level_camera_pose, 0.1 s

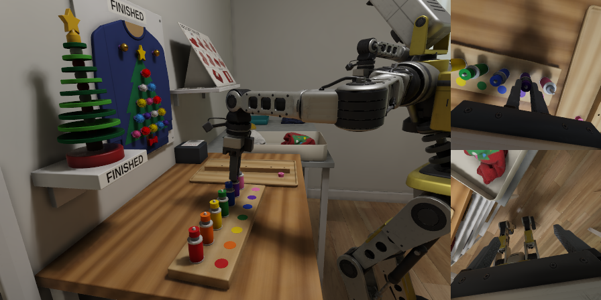R 595 111 1134, 0 100 0, 82 0 58, 110. L 12 266 686, -12 99 3, 30 0 95, 19. Base. Camera 356, -1 27 96, 100 5 0
R649528534500600500582500558110 L503566421488599503530500595019 B500500500

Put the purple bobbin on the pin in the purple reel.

L503566421488599503530500595032
